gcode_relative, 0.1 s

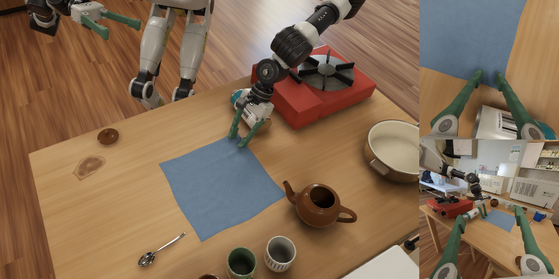R 412 40 997, 27 96 -7, 92 -24 30, 124. L 516 442 740, 35 -25 -90, -60 -80 0, 32. Camera 1180 557 1559, -60 -19 -78, -30 95 0

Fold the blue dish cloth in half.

T2 G91 G1 X0.5 Y1.4 Z0.0 A0.0 B0.0 C0.0 S26.0
